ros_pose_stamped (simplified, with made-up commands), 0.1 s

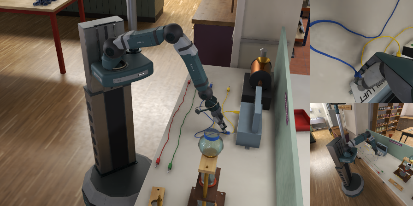R 551 389 823, 84 0 -55, -44 60 -67, 5, tips 16 32 124, 16 58 125, 7 46 62. Base. Camera 1657 -652 1970, -73 41 -54, 50 87 -2
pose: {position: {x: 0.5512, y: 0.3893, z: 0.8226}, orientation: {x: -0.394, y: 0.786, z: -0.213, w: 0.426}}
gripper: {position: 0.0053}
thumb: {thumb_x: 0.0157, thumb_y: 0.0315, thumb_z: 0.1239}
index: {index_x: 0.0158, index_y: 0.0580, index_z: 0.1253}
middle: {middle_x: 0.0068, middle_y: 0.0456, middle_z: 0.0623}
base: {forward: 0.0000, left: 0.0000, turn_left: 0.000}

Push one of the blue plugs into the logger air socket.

pose: {position: {x: 0.5596, y: 0.3964, z: 0.8224}, orientation: {x: -0.400, y: 0.784, z: -0.214, w: 0.424}}
gripper: {position: 0.0000}
thumb: {thumb_x: 0.0166, thumb_y: 0.0393, thumb_z: 0.1218}
index: {index_x: 0.0168, index_y: 0.0497, index_z: 0.1225}
middle: {middle_x: 0.0067, middle_y: 0.0456, middle_z: 0.0621}
